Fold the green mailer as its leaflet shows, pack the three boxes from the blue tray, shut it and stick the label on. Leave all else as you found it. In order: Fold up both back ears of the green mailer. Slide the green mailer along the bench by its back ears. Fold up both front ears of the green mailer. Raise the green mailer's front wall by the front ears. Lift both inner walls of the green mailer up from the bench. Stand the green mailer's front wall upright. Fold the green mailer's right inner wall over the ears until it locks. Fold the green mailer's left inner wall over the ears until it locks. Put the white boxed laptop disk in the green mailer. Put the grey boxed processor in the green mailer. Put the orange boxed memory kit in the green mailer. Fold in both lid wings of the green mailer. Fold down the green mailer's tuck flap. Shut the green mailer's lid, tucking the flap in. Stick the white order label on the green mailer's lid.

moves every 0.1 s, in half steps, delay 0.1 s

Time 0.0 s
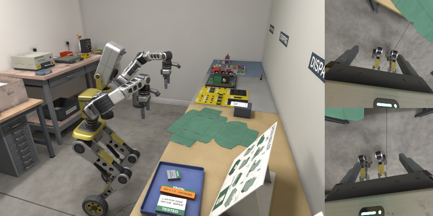C524 R471643547500600500483500401110e426601492 L505628633500600500483500401110e458586685

hold
R500496500 L500496500
R500486500e500486500 L500486500e500486500
R500474500e500472500 L500474500e500472500
R500462500e500462500 L500462500e500462500
R500452500e500458502 L500452500e500458498
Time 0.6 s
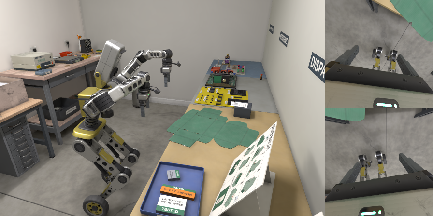C524 R471638547500600500483500401110e426596492 L506623633500600500483500401110e458581685

R500448500e500456502 L500448500e500456498
R500454500e500456500 L500454500e500458500
R500458500e500456500 L500458500e500458500
R500458500e500458500 L500458500e500458500
R500458500e500460500 L500458500e500458500
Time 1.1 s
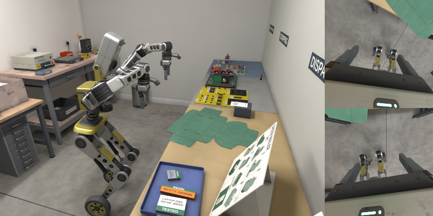C524 R471625547500600500483500401110e426584492 L505609633500600500483500401110e458569685

R500460500e500460500 L500460500e500458500
R500462500e500460500 L500462500e500460500
R500464500e500460500 L500462500e500460500
R500462500e500460500 L500462500e500460500
R500460500e500460500 L500462500e500460500
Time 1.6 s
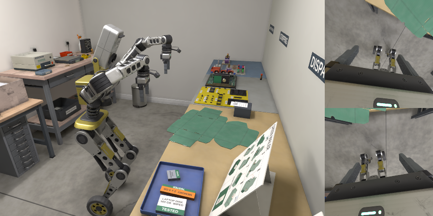C524 R471614547500600500483500401110e426573492 L505599633500600500483500401110e458558685

R500460500e500460500 L500460500e500460500
R500464500e500462498 L500464500e500462502
R500476500e500468498 L500476500e503466504
L500490500
hold
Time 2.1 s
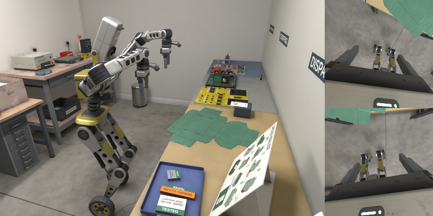C524 R471606547500600500483500401110e426564492 L505591633500600500483500401110e458549685

hold
R500496500
hold
hold
B506500497
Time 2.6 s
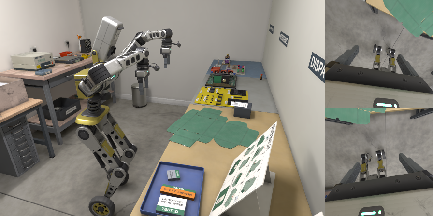C524 R471606547500600500483500401110e426564492 L505591633500600500483500401110e458549685

B518500491
B531500484
B543499479
B552499474
L502500498 B559498471
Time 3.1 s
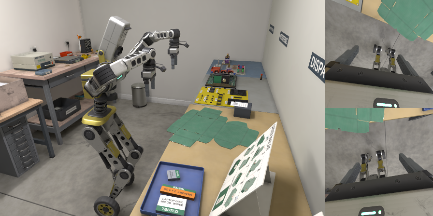C524 R484606539500600500477500403110e436564486 L525591622500600500477500403110e480549677

B562498469
B562498469
B558499470
B552499474
B543499478
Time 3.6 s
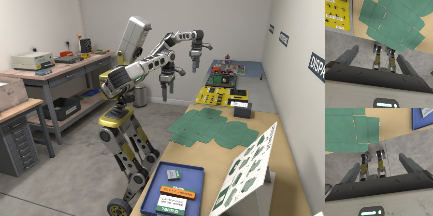C524 R508606521500600500466500406110e454564474 L558591599500600500466500406110e520549659

B531499484
B518499490
L497498503
hold
hold
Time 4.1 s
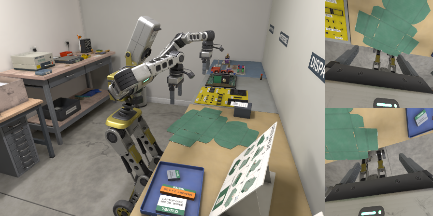C524 R514606515500600500463500407110e459564470 L566591591500600500463500407110e530550652

hold
hold
hold
hold
E497504
E481520
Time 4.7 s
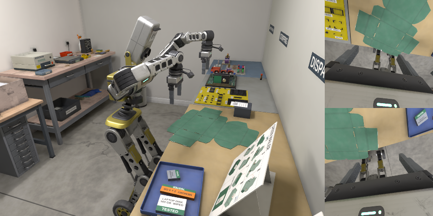C524 R514606515500600500463500407110e459564470 L566591591500600500463500407110e530550652

E462540
E452551
E462541
hold
hold
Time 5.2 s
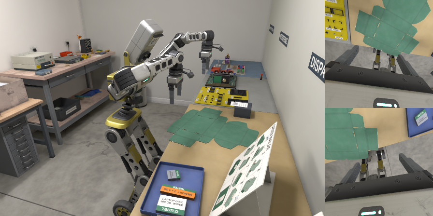C524 R514606515500600500463500407110e459564470 L566591591500600500463500407110e530550652

hold
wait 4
R499500503
R500502507504504500500
R500504519510508501500
R497504530518514503500e498498501
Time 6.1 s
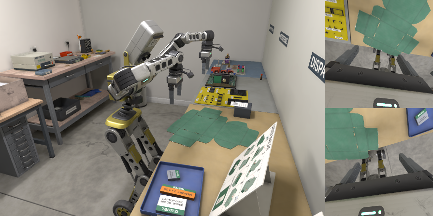C524 R514607516500600503461502408110e459565470 L566591591500600500463500407110e530550652

R497504542524520504500e496496500
R498502550526526505500e497500499
R497500560533532508500e497500499
R498496569541538513500e496500498
R498488577545546517500e496502498
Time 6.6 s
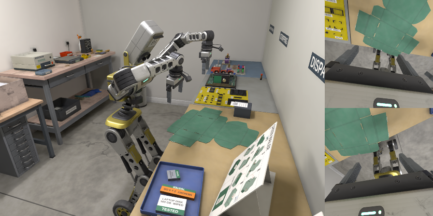C524 R513607530498596528440522423110e458564470 L566591591500600500463500407110e530549652

R501478582550552524500e495502499
R508466582554558530500e495500499
R516456579557564540500e493500497
R524444574561570547500e493502497
R537434564564574555500e492504495
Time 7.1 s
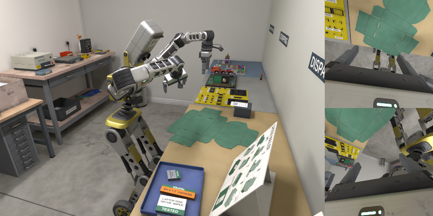C524 R516599552502571571405522480110e457564470 L566591591500600500463500407110e530550652

R551428549569576563500e494506494
R565424530573576570500e494508494
R576426510575576576500
R586432487578576581500
R593446464583576585500
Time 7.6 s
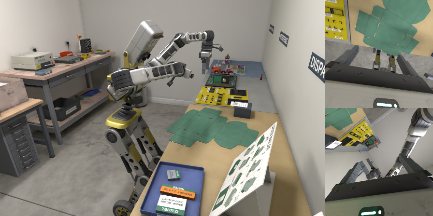C524 R532579561533524591423451541110e455566468 L566591591500600500463500407110e530550652

R596466442584574587500
R593488422585572586500
R583506409586570583500
R571524401583568578500
R557540397580568573500
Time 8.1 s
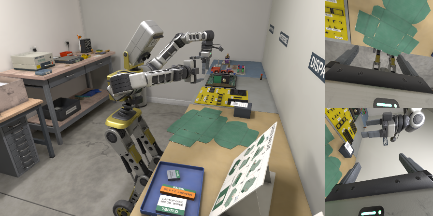C524 R556575541579506561510401498110e454569466 L566591591500600500463500407110e530550652

R539556399577568568500
R520568403573566566500
R501576410567564564500
R485582422563562560500e498518492
R469586434556560557500e499522491
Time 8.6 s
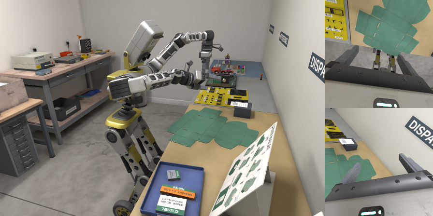C524 R563592516592535519536448422110e453574464 L566591591500600500463500407110e530550652

R457586444551556556500e496516493
R448578457544554553500e497512495
R441570465539550549500e498512497
R438562475532546544500e498510497
R437554482525540541500e498510497
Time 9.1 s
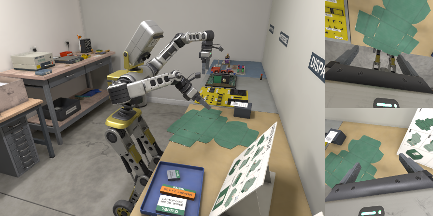C524 R549613503569573500501499400110e452578462 L566591591500600500463500407110e530549652

R441544487521534539500e499508498
R447534490518530533500e499506498
R454526493514526527500e499506498
R460522496509520523500e499504498
R468516498506514517500e499504498
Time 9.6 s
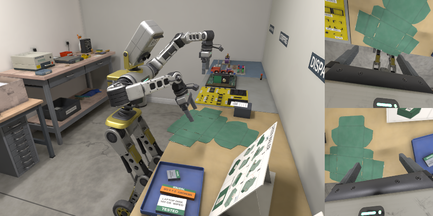C524 R534623500543590498470512406110e451580462 L566591591500600500463500407110e530550652

R481508500505510511500
R491504501
hold
R500500500
hold
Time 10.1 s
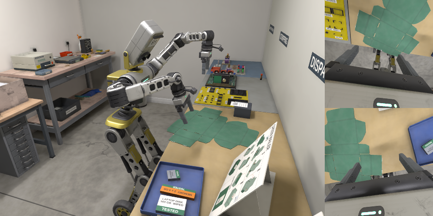C524 R531625500536593498463512408110e451581461 L566591591500600500463500407110e530549652

hold
R519530516498506497460 L524542504493502493460
R540560534496512493460 L547584509487506487460
R550572544496514493460 L558600511486508485460e520544540
R548568541496514493460 L556596508485508483460e516540535
R545568538495516491472 L554594507485508483460e515544533
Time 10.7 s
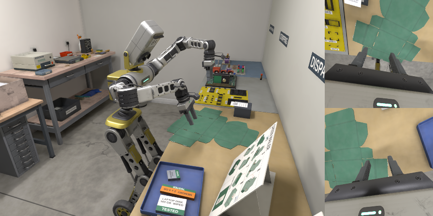C524 R540639508540591491455511411030e464583465 L577611593511599490458495409034e534558661

R546570540496514490500 L555596509485508483500e521558534
R546572537496514490500 L557598509485506483500e523566533
R544572529498512492500 L556596508485506483500
R542578514497508495500 L555594509487506482500
R535578500499502498500 L554594507487508482500
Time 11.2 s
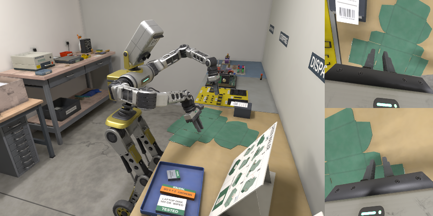C524 R553659516545588483445512417022e482591474 L592637595524594476451490413023e539574668

R520550495 L555594506484508482500e512566516
Re505506504 L553594505485506483500
L545596493491504489500
L535592481
L520560483
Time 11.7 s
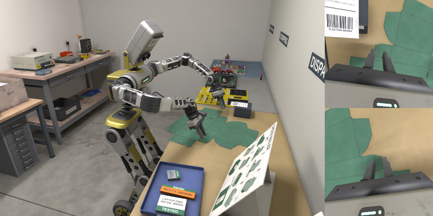C524 R555666516545588483446512417022e484595475 L605663594533588465445488417023e544589666

R500500500
hold
L500498500
R500504500 L502504499
R505522501 L506522499
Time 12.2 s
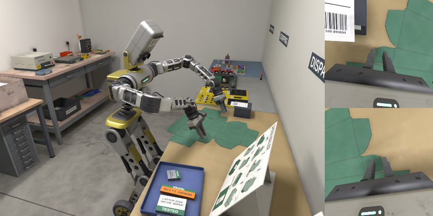C524 R555666516545588483446512417022e484595475 L606666594533588466445488417023e545591664

R510540501 L509540499
R510542501 L506542499
R504530502 L501530497
R506516510 L495514491
R509504515e516498514 L491504485
